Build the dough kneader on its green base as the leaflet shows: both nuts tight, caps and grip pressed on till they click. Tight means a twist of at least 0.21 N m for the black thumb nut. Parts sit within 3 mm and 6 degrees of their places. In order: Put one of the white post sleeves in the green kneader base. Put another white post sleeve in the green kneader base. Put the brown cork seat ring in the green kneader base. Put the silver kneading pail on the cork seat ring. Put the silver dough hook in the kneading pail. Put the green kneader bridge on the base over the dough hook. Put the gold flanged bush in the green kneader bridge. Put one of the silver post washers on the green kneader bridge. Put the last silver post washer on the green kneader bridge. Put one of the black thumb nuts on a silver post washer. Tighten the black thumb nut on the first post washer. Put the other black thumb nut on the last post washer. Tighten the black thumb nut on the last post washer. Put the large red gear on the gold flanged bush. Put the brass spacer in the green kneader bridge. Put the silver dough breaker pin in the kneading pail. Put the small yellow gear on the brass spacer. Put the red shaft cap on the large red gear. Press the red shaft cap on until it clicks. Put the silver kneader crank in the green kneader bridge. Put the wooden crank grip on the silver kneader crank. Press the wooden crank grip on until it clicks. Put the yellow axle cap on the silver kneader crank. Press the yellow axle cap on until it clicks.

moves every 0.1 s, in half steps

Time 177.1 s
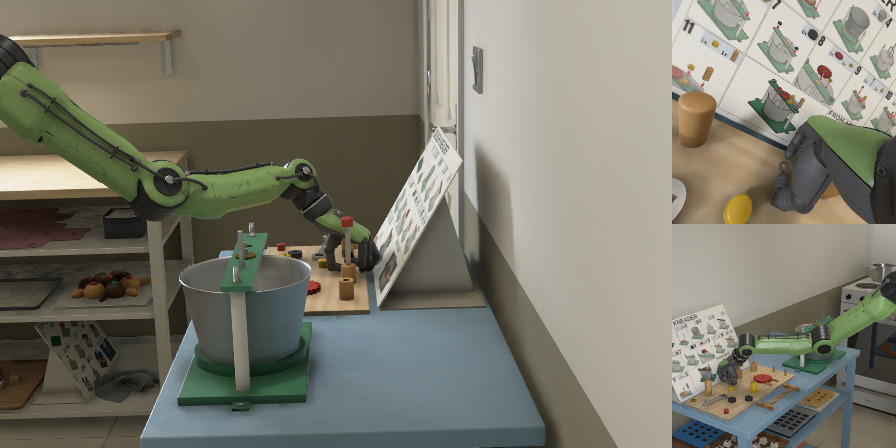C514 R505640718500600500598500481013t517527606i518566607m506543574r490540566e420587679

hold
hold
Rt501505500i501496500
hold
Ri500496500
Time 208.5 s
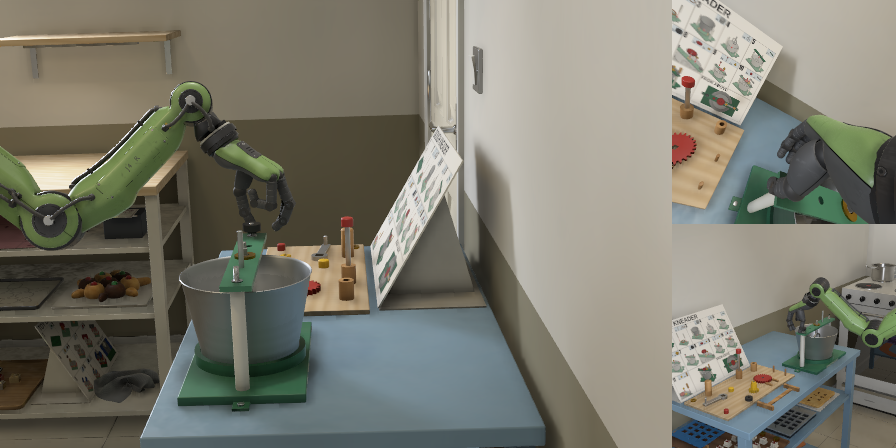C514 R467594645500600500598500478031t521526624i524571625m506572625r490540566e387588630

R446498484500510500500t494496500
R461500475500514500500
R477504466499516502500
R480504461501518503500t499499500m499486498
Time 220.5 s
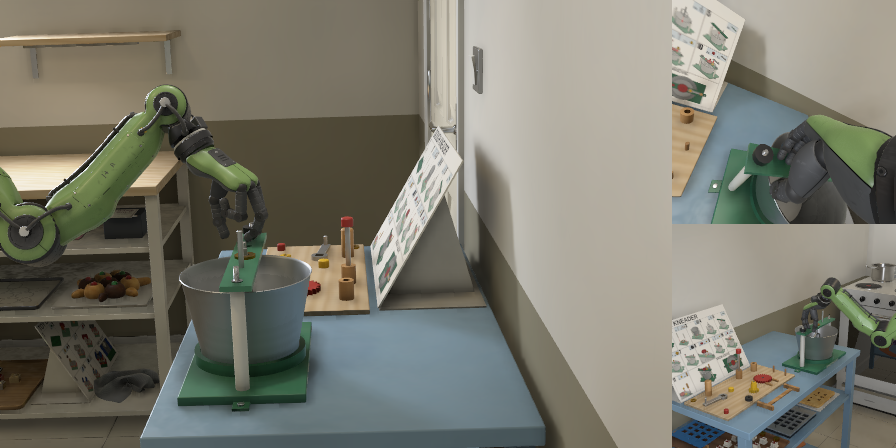C514 R461595632500600500591500459032t515522624i523568625m506570625r490540566e383590620

R547500516500488500500
R537498524500486500500
R523500527500488500500
R518500531501488498500t504502500
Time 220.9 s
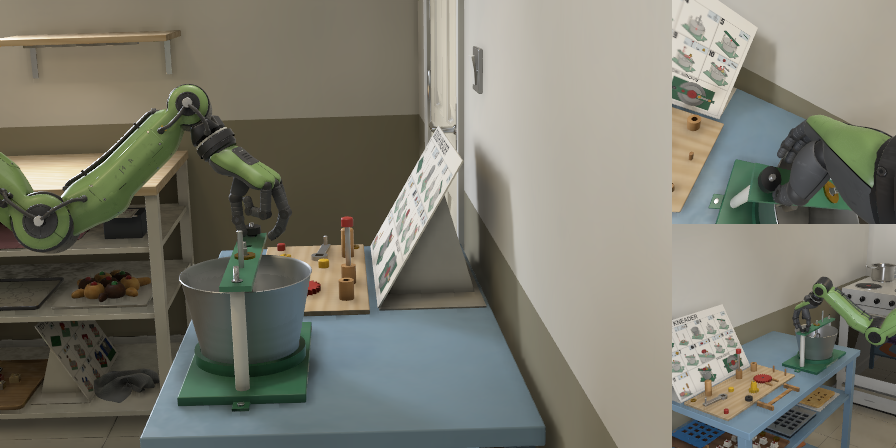C514 R468595635499600500594500467038t508518624i524572625m506572625r490540566e387587624

R516500534501488498500t509504500
R512498529501492498500t514506501
R509498520501496498500t519511501
Rt523515500
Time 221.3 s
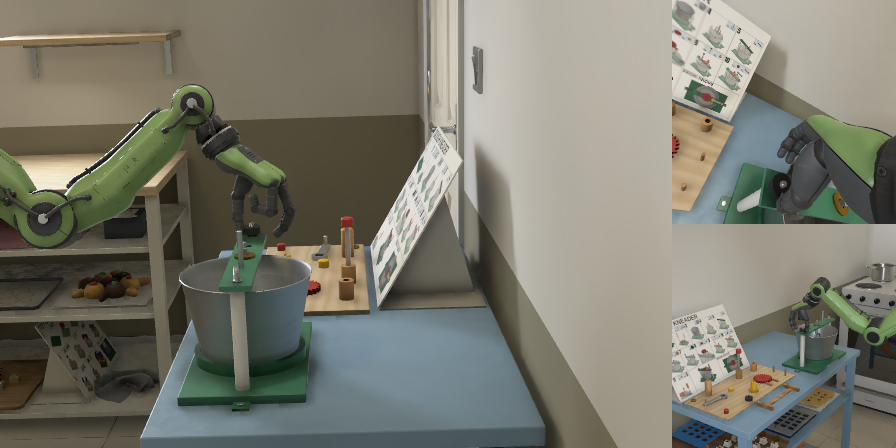C514 R470595639499600499596500473046t501510623i524572625m506572625r490540566e388586627

Rt525519500
R506498506t527521499
R505498510501500498500t526525497
R504496517501498498500t524527496
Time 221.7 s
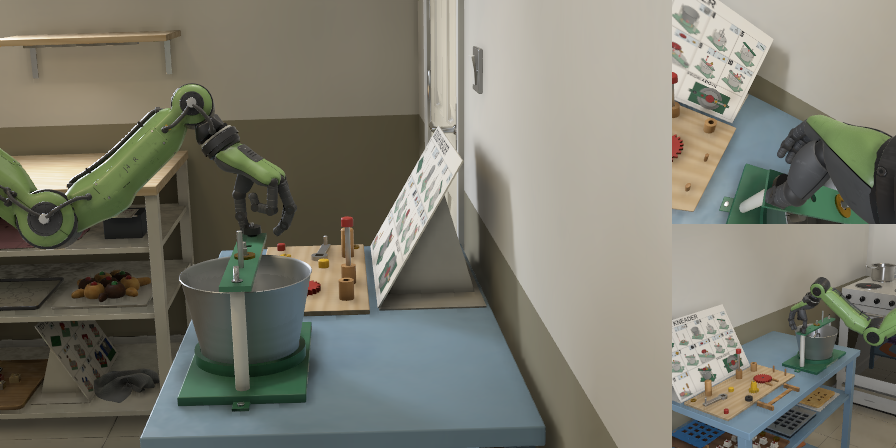C514 R470594641500600500597500475035t524521624i524572625m506572625r490540566e388587628

R488496507t503511498
R471492501t489494502
R467490488500506500500t486489503
R476488478500512500500t489490502
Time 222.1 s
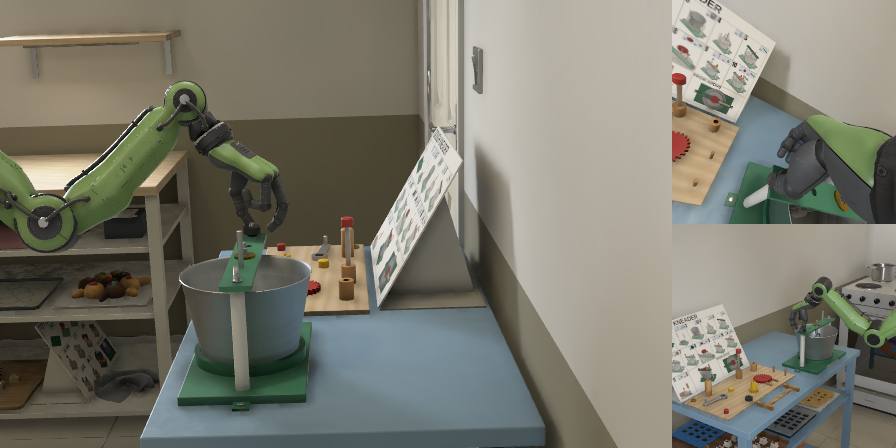C514 R466593642500600500597499474030t520527624i524572625m506572625r490540566e386588628

R489494481500510500500
R496498491
hold
R501498503
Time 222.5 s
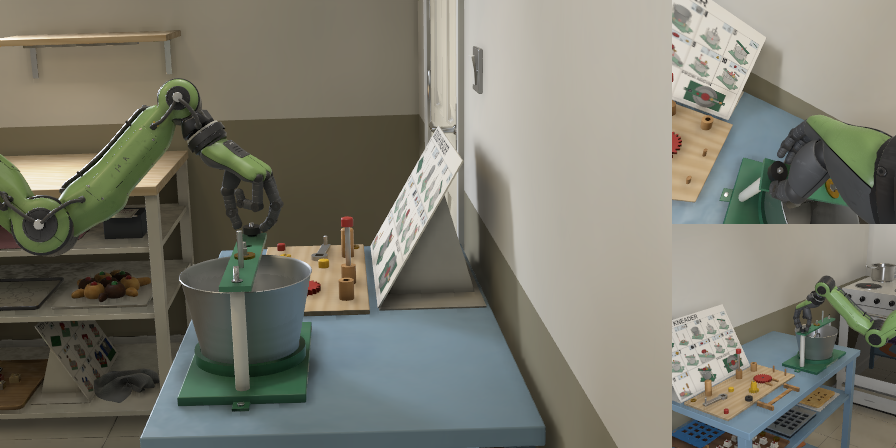C514 R464592639500600500595500470034t516522624i524572625m506572625r490540566e386588625

hold
Rt499498500i499503501m500498499
Rt499489502i498513503m499487491
Rt499477501i495524501m499475475
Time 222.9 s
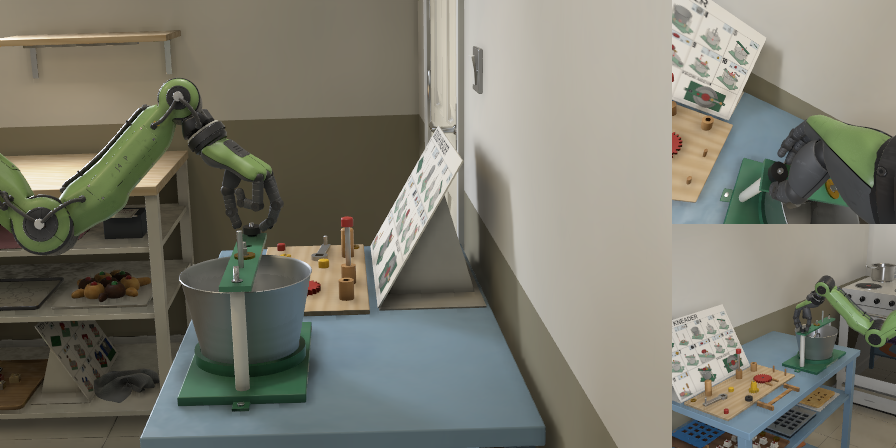C514 R465592639500600500595500470038t515519625i523576627m506568623r490540566e386588626

Rt500471499i493528498m499477461
Rt501476497i494521496m501485464
Ri496511497m501495478
Rm501499489
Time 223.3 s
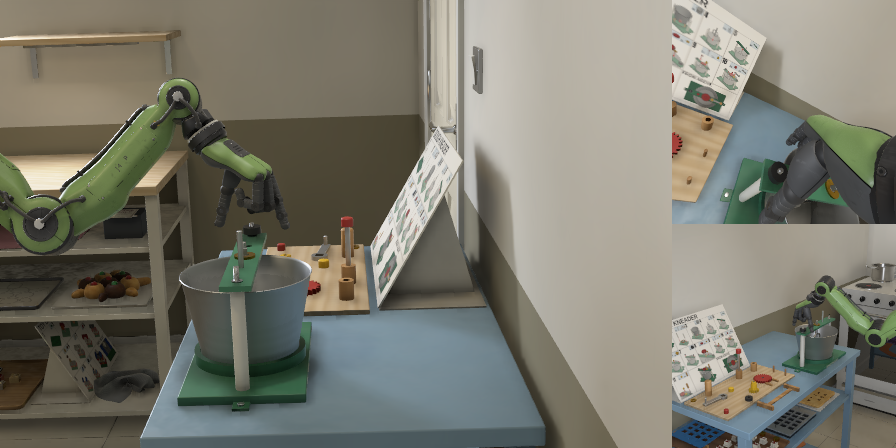C514 R465592639500600500595500470070t515489624i516605624m506543581r490540566e386588626

Rm500500494
Rt500502501i503499501m500500496
Rt500517501i506497501
Rt500523501i506492502
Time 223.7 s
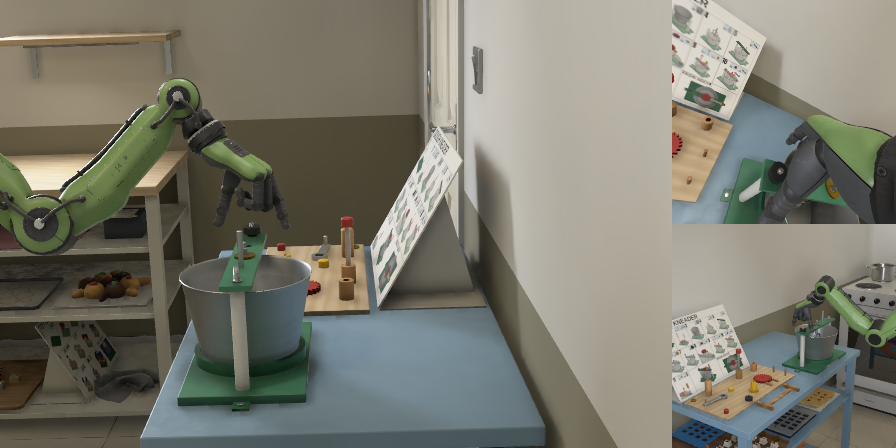C514 R465592639500600500595500470067t515491624i518604625m506543575r490540566e386588626

Rt499515501i503491502
Rt498496500i501489501
Rt499493499i500490501
Rt501505497i500491500
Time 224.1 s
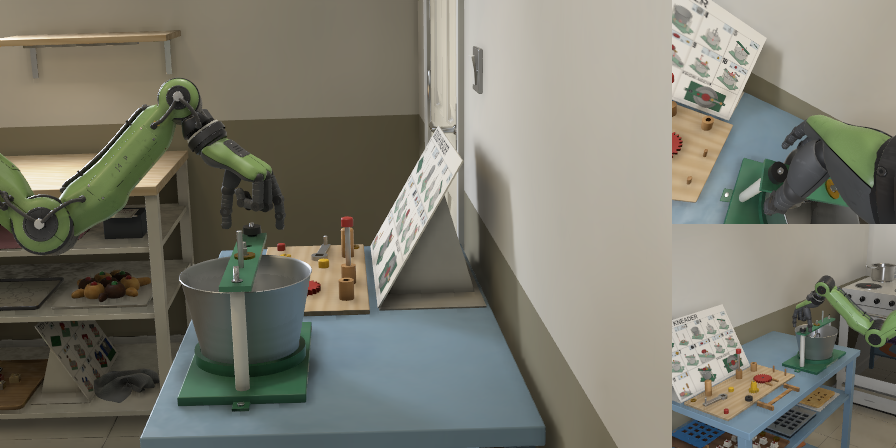C514 R465592639500600500595500470051t514501626i522591626m506543574r490540566e386588626

Ri499492499
Ri499493499
Rt500503500i500496499
hold
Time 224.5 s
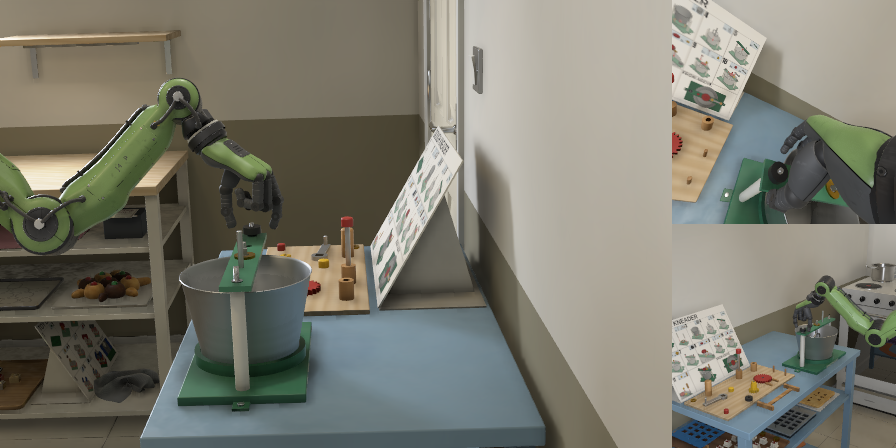C514 R465592639500600500595500470036t515512625i521582625m506543574r490540566e386588626

hold
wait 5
R500506500t500503500i494496500
R500512500
Rt500503500i495496500
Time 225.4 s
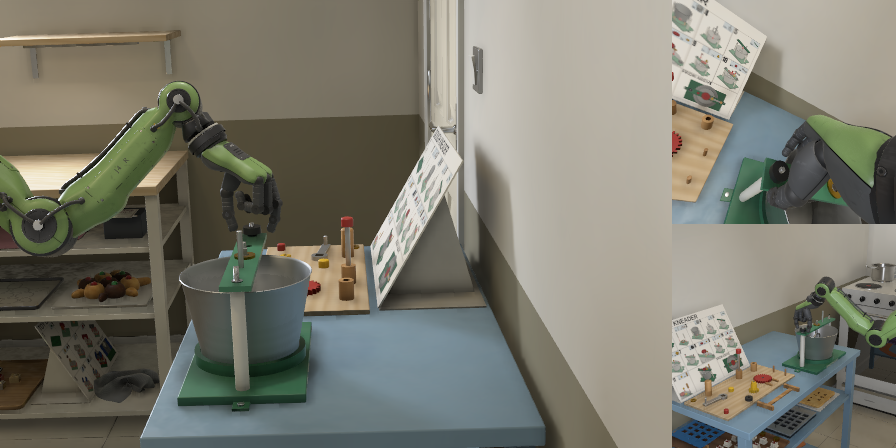C514 R465594639500600500595500470032t515514625i516578625m506543574r490540566e385589625

R499504502t500504500i498496500
Rt500504500i499495500
Rt500504500i500495500
R500500500t500504500i500495500
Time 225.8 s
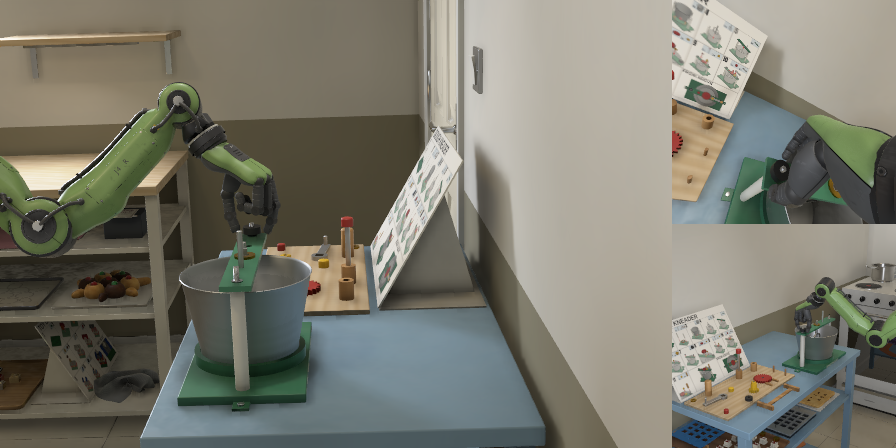C514 R465594639500600500595500470025t515518625i515573625m506543574r490540566e385589625

Rt500505500i500495500
Rt500505500i500495500
Rt500505500i500495500
Rt500505500i500495500
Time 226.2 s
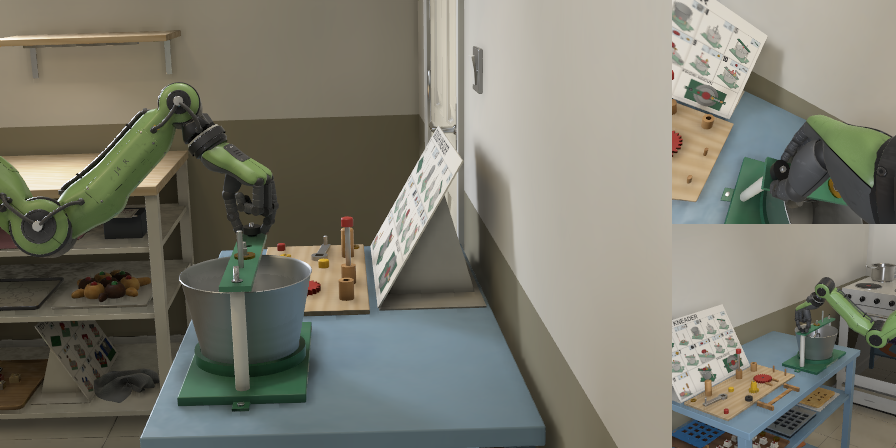C514 R465594639500600500595500470017t515524625i515568625m506543574r490540566e385589625

Rt500505500i500495500
Rt500501500i500499500
Rt502521493i503479493m500500498r500500499
Rt504540482i507462481m500500497r500500497
Rt507551470i510451468m500500497
Rm500500497r500500497
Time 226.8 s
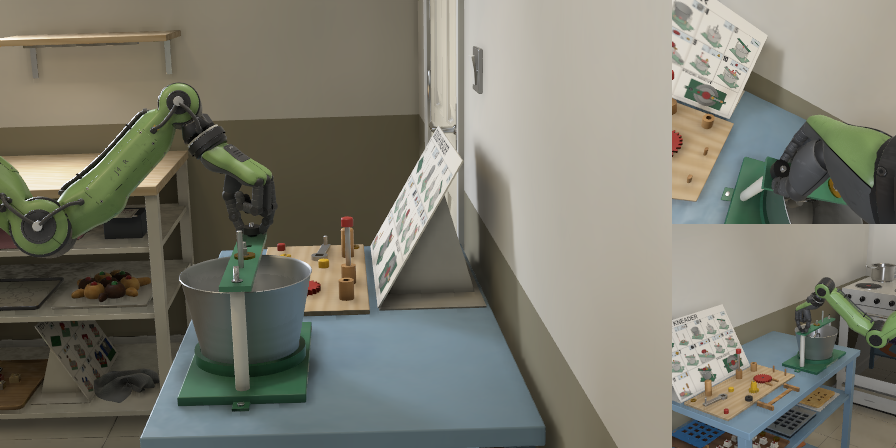C514 R464594639500600500595500470011t513528624i516565625m506543571r490540563e385589625

Rt508551470i510451468m500500497r500500497
R500498493500502500500t510549471i510451468m500500497
R500498488500504500500i510450467m500500497r500500497
R500498488
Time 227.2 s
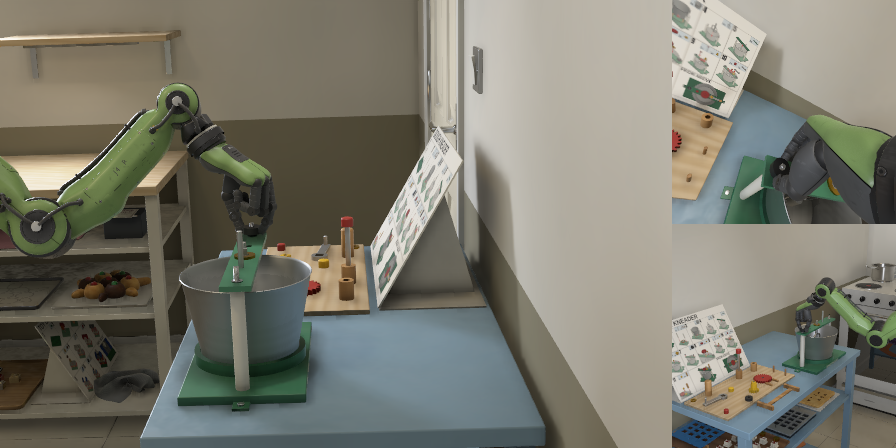C514 R464594638500600500595500468008t514531623i515566624m506543568r490540560e385589625

R503498492500502500500t509547472i511450468m500500497r500501497
hold
Ri511453470m500500497r500501498
Rt513544473i510453470
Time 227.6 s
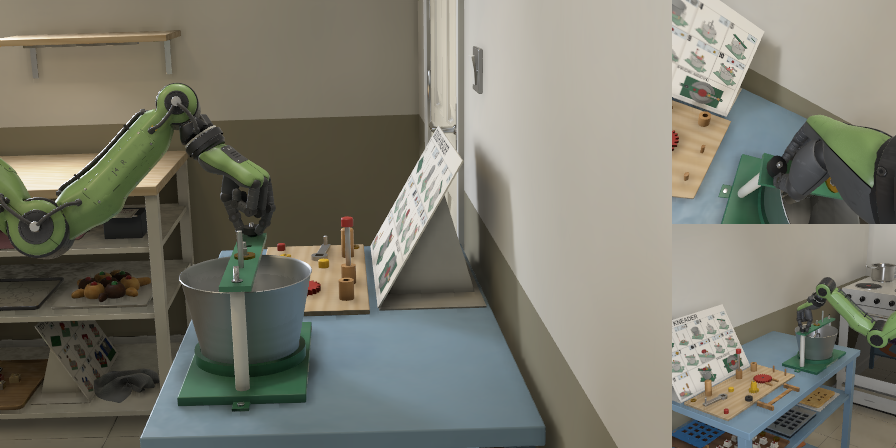C514 R463594638500600500595500468006t515532623i515564623m506543564r490541557e385589624

R504496500t516544473
Rt518544472
Ri510453470
Rm500501500
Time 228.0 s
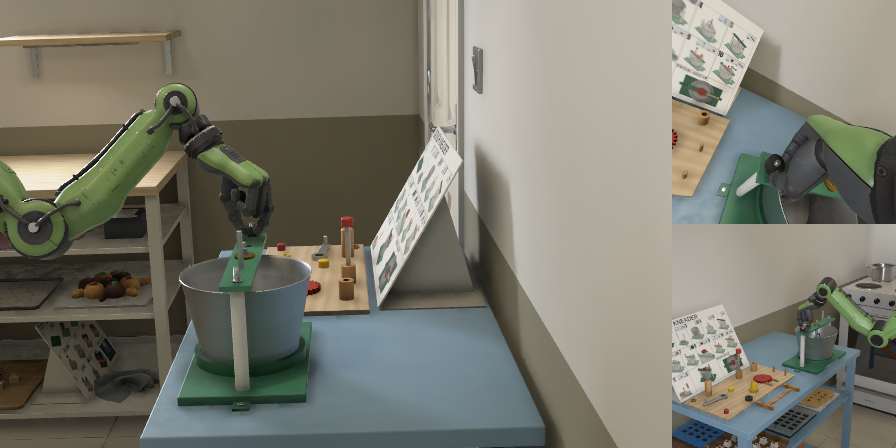C514 R463594637499600499595500468006t522532623i516563623m506543564r490541557e385589624

hold
R509498508
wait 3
Rt501505498i503482493
Rt497478500i499512499
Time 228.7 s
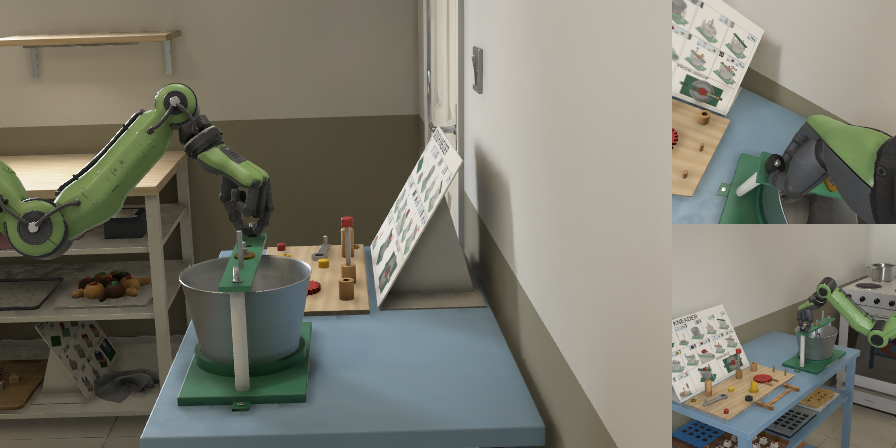C514 R463594637499600499595500468007t521531623i516563623m506544564r490541557e385589624

Rt498477500i499510498
Rt501481499i499510498
Rt500491500i498516500
R497498493t498497500i502512502
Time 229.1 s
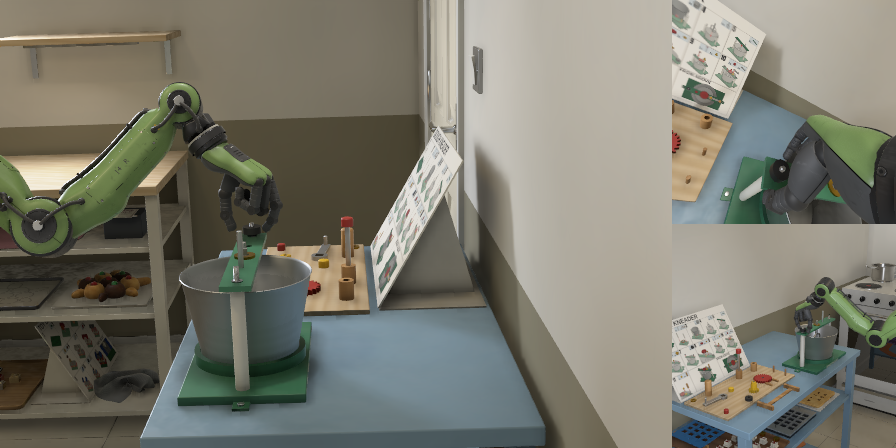C514 R464594639500600500595500468036t520509623i514575621m506544564r490541557e385589625

Rt498502501i505507503
Rt498503501i506500503
Rt499503501
Ri502499501
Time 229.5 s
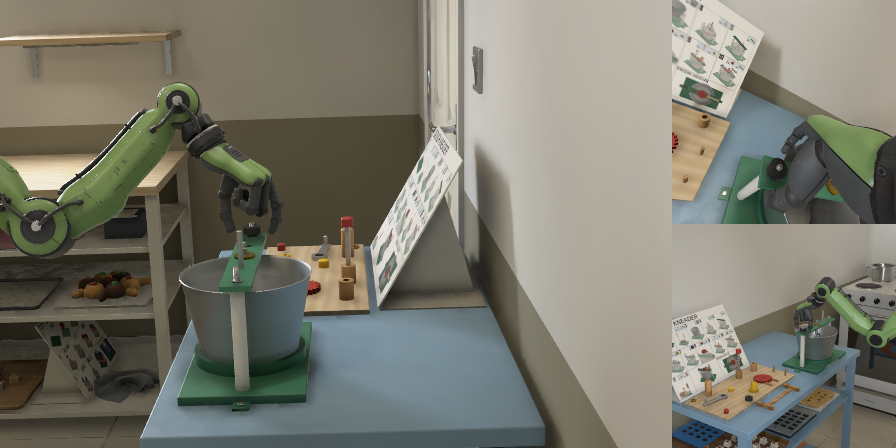C514 R464594638500600500595500468038t517510624i520582625m506544564r490541557e385589624

Rt500501500
R499500502
R501500503t498502500i495497500m500499511r500499509
R502500508500498500500t498504500i495496500
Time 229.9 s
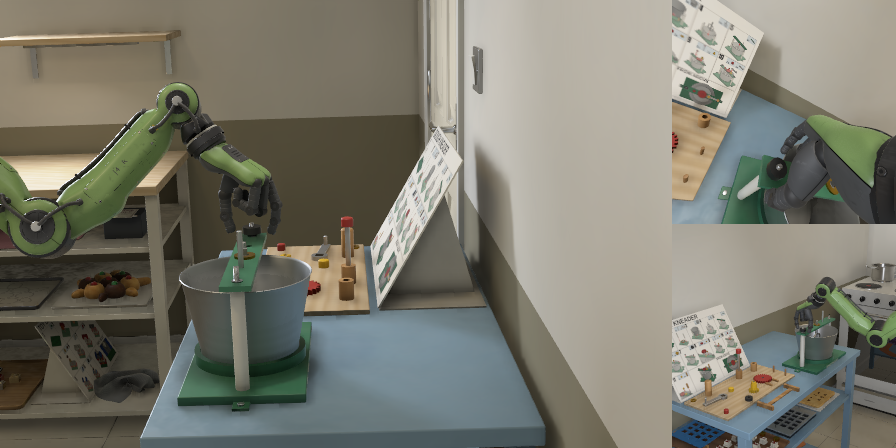C514 R464594638500600500595500468036t517512624i520581625m506544566r490541558e385589624

R502500511500496500500t498504500
R502500508t499504500i498496500
Rt499504500i499496500r500500501
Rt500504500i500496500
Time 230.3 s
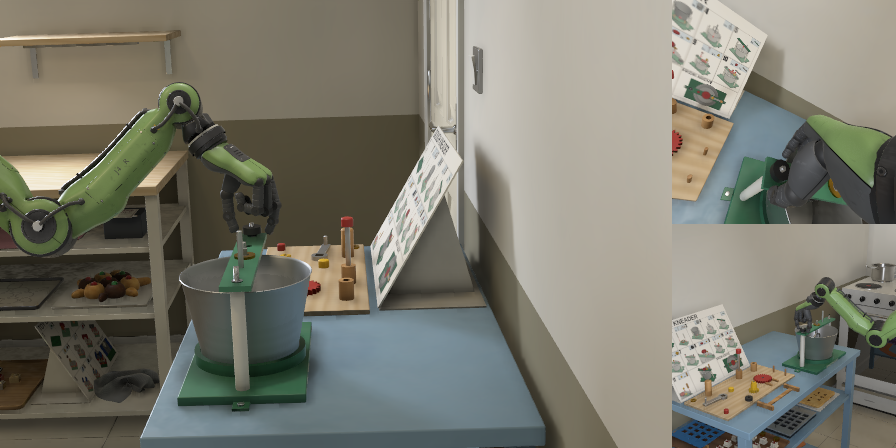C514 R464594639500600500595500470028t515516624i515576625m506543575r490540566e385589625

Rt500504500i500495500
Rt500504500i500495500
Rt500504500i500496500
Rt500504500i500495500
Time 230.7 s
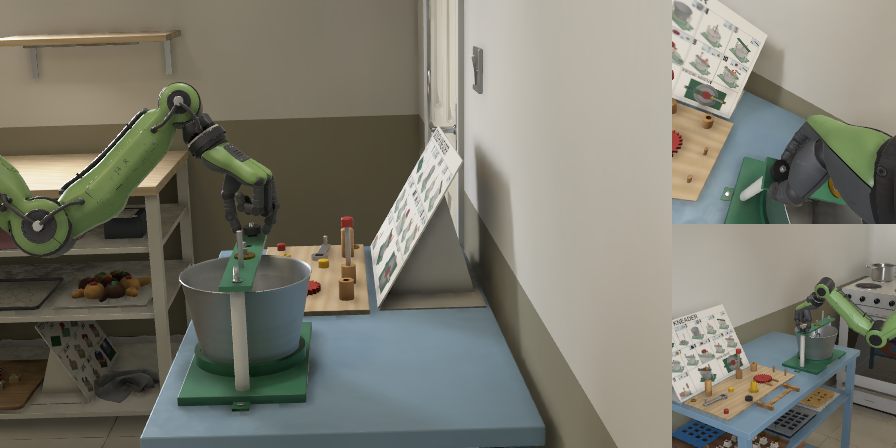C514 R464594639500600500595500470021t515521624i515571625m506543575r490540566e385589625

Rt500504500i500496500
Rt500505500i500495500
Rt500505500i500495500
Rt500502500i499500500
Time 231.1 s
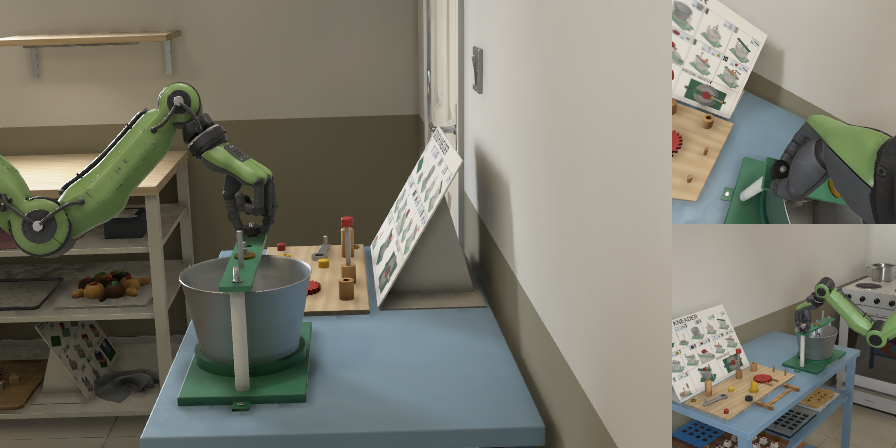C514 R465594639500600500595500470015t515525625i515567626m506543575r490540566e385589625

Rt502520494i503480493m500500498r500500499
Rt504539483i507462481m500500497r500500497
Rt507551470i511451468m500500497
Ri510453469m500500497r500500497
Rt509550470i510452468m500500497r500500497
R500498493500502500500t510548471m500500497
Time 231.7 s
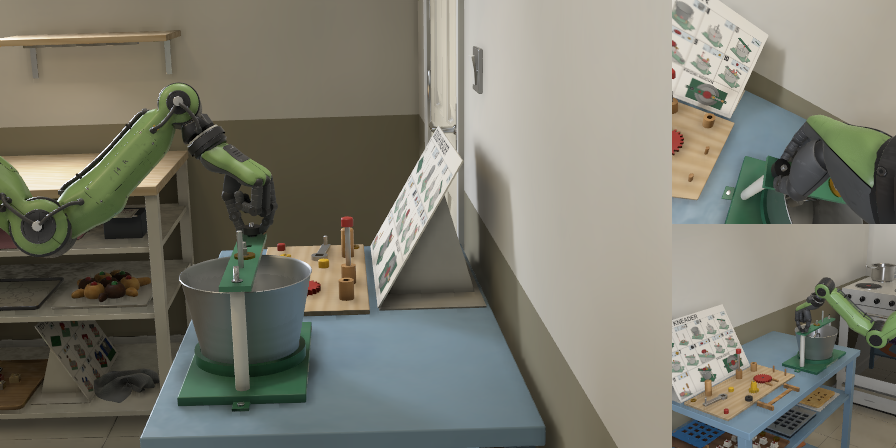C514 R464594640500600500595500470010t513530623i516567625m507543570r490540562e385589626

R500498488500504500500t510547472m500500497r500500497
R500498488
Ri510449468m500500497r500501497
R502498489500502500500
